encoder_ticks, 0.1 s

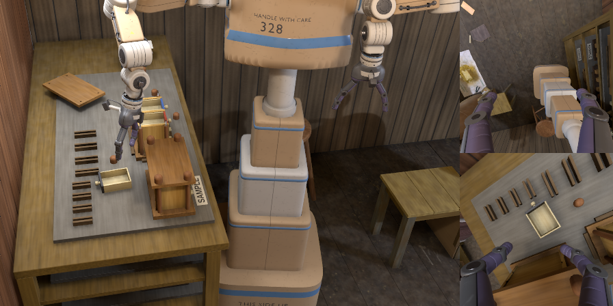R joints 101 59 -123 91 -64 -7 -43, 406 -498 163, 14 -16 -98, -95 26 -18, 78, tips 0 -48 146, 0 47 146. L joints 116 26 -101 110 -83 22 -97, 360 195 322, 0 0 -100, 0 -100 0, 126, tips 0 75 146, 0 -74 147. Torso joints 650. Base. Camera 1759 -211 1205, -79 2 -61, -1 100 4
3201,2724,649,3085,1317,1969,1558,78,0,-48,146,0,47,146,3363,2347,902,3299,1104,2293,943,126,0,75,146,0,-74,147,650,0,0,2048

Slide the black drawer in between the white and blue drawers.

3115,2707,652,2972,1379,1996,1305,78,0,-48,146,0,47,147,3365,2347,903,3298,1103,2296,942,126,0,75,146,0,-74,147,649,0,0,2048
